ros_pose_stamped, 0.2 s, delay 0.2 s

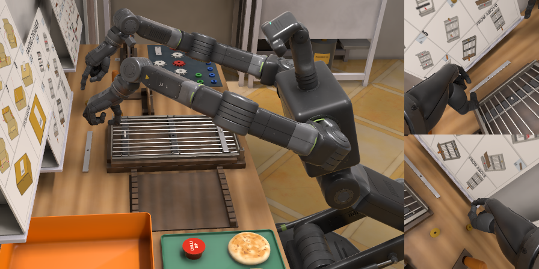R 750 -221 931, -2 -1 -100, 95 31 -2, 0, tips 32 78 94, 29 110 122, 5 40 64, -10 37 59, -22 37 55. L 729 67 938, -1 0 -100, -99 13 1, 13, tips 18 -27 106, 17 -67 108, 7 -43 74, -10 -40 66, -21 -40 59. Base. Camera 639 1454 1803, -12 -83 -54, -99 11 5
right_pose: {position: {x: 0.7501, y: -0.2214, z: 0.9311}, orientation: {x: -0.589, y: -0.808, z: 0.009, w: 0.005}}
right_gripper: {position: 0.0000}
right_thumb: {thumb_x: 0.0323, thumb_y: 0.0782, thumb_z: 0.0945}
right_index: {index_x: 0.0288, index_y: 0.1096, index_z: 0.1217}
right_middle: {middle_x: 0.0051, middle_y: 0.0400, middle_z: 0.0637}
right_ring: {ring_x: -0.0096, ring_y: 0.0375, ring_z: 0.0587}
right_little: {little_x: -0.0220, little_y: 0.0370, little_z: 0.0550}
left_pose: {position: {x: 0.7291, y: 0.0666, z: 0.9377}, orientation: {x: 0.659, y: -0.752, z: -0.001, w: 0.004}}
left_gripper: {position: 0.0133}
left_thumb: {thumb_x: 0.0175, thumb_y: -0.0269, thumb_z: 0.1063}
left_index: {index_x: 0.0172, index_y: -0.0673, index_z: 0.1078}
left_middle: {middle_x: 0.0067, middle_y: -0.0433, middle_z: 0.0737}
left_ring: {ring_x: -0.0097, ring_y: -0.0402, ring_z: 0.0657}
left_little: {little_x: -0.0210, little_y: -0.0395, little_z: 0.0592}
base: {forward: 0.0000, left: 0.0000, turn_left: 0.000}

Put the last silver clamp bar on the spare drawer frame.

right_pose: {position: {x: 0.7543, y: -0.2647, z: 0.9312}, orientation: {x: -0.600, y: -0.800, z: 0.006, w: 0.002}}
right_thumb: {thumb_x: 0.0331, thumb_y: 0.0778, thumb_z: 0.0943}
right_index: {index_x: 0.0288, index_y: 0.1093, index_z: 0.1219}
right_middle: {middle_x: 0.0052, middle_y: 0.0400, middle_z: 0.0636}
right_ring: {ring_x: -0.0094, ring_y: 0.0369, ring_z: 0.0593}
right_little: {little_x: -0.0217, little_y: 0.0371, little_z: 0.0552}
left_pose: {position: {x: 0.7707, y: 0.0216, z: 0.8946}, orientation: {x: 0.702, y: -0.712, z: 0.000, w: -0.001}}
left_gripper: {position: 0.0135}
left_thumb: {thumb_x: 0.0174, thumb_y: -0.0274, thumb_z: 0.1064}
left_index: {index_x: 0.0171, index_y: -0.0673, index_z: 0.1078}
left_middle: {middle_x: 0.0066, middle_y: -0.0435, middle_z: 0.0735}
left_little: {little_x: -0.0217, little_y: -0.0396, little_z: 0.0587}
base: {forward: 0.0001, left: -0.0001, turn_left: 0.000}
